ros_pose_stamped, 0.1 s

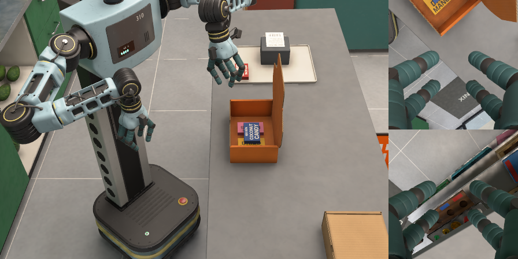R 348 -221 1061, 0 0 -100, 0 100 0, 34, tips 19 -25 131, 19 25 131, -19 25 131, -19 -25 131. L 488 50 1200, 24 0 -97, 97 1 24, 29, tips 19 23 131, 19 -22 131, -19 -23 131, -19 23 131. Base. Camera 1214 -837 2070, -52 51 -68, 74 67 -5
right_pose: {position: {x: 0.3477, y: -0.2213, z: 1.0606}, orientation: {x: 0.001, y: -1.000, z: -0.001, w: 0.000}}
right_gripper: {position: 0.0338}
right_thumb: {thumb_x: 0.0185, thumb_y: -0.0252, thumb_z: 0.1309}
right_index: {index_x: 0.0186, index_y: 0.0247, index_z: 0.1312}
right_middle: {middle_x: -0.0186, middle_y: 0.0245, middle_z: 0.1311}
right_ring: {ring_x: -0.0186, ring_y: -0.0250, ring_z: 0.1311}
left_pose: {position: {x: 0.4884, y: 0.0497, z: 1.1999}, orientation: {x: 0.700, y: 0.704, z: 0.085, w: 0.084}}
left_gripper: {position: 0.0294}
left_thumb: {thumb_x: 0.0185, thumb_y: 0.0232, thumb_z: 0.1311}
left_index: {index_x: 0.0186, index_y: -0.0224, index_z: 0.1311}
left_middle: {middle_x: -0.0186, middle_y: -0.0229, middle_z: 0.1310}
left_ring: {ring_x: -0.0186, ring_y: 0.0229, ring_z: 0.1307}
base: {forward: 0.0000, left: 0.0000, turn_left: 0.000}

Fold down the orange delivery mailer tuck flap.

right_pose: {position: {x: 0.3484, y: -0.2217, z: 1.0603}, orientation: {x: 0.001, y: -1.000, z: -0.001, w: 0.001}}
right_gripper: {position: 0.0340}
right_thumb: {thumb_x: 0.0185, thumb_y: -0.0255, thumb_z: 0.1309}
right_index: {index_x: 0.0186, index_y: 0.0249, index_z: 0.1306}
right_middle: {middle_x: -0.0186, middle_y: 0.0255, middle_z: 0.1305}
right_ring: {ring_x: -0.0186, ring_y: -0.0254, ring_z: 0.1308}
left_pose: {position: {x: 0.4894, y: 0.0491, z: 1.1993}, orientation: {x: 0.700, y: 0.704, z: 0.085, w: 0.083}}
left_gripper: {position: 0.0297}
left_index: {index_x: 0.0186, index_y: -0.0227, index_z: 0.1310}
left_middle: {middle_x: -0.0186, middle_y: -0.0235, middle_z: 0.1309}
left_ring: {ring_x: -0.0186, ring_y: 0.0233, ring_z: 0.1308}
base: {forward: 0.0088, left: -0.0205, turn_left: 0.080}
